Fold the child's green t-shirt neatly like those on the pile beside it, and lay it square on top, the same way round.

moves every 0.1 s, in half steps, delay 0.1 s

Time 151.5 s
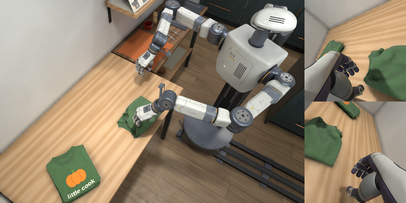C556 R508743471501600500422501438032t515523624i521570625m504570625r488571622l472573609e546698567 L506742389500600500600500506032t515477624i521430625m504430625r487429622l472428609e610698367

R491500481498498500500t500494500i500506500m500507500r500506500l500507500 L501506506500498500500t500506500i500494500m500494500r500494500l500493500
R483500460t500488500i500513500m500513500r500511500l500513500 L504514512502496502500t500510500i500490500m500490500r500490500l500490500
R476500443498496500500r500511500 L505522515m500491500l500491500
R473502434498496498500t500493500 L505524515502496502500
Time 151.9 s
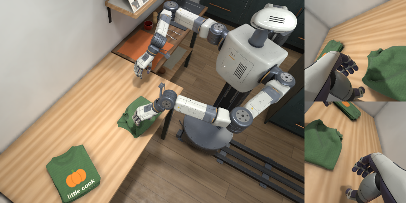C556 R505743466501600499423500437048t515515624i521579626m504579625r488579622l472582609e544698564 L507744391500600501600500508046t515483624i521422625m504423626r487422622l472420609e610698367

R471504426496496499500e459500436 L503524518502494502500
R471506422496496499500 L506528521504494501500
R468508418494494499500 L506532521504494501500
R467514414494494499500 L506534521505494503500
